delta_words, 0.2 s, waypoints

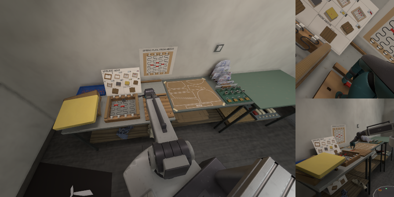R -18 786 671, 0 100 0, -13 0 99, 8, tips 15 29 122, 15 67 123, 6 36 87, -9 31 78, -18 32 70. Base. Camera 1683, 0 76 65, 100 0 0

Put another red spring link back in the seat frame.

R right 38 down 15 away 14 tipaway 0 close 1t500500500i500500500m500500500r500500499l501500500 B500500500
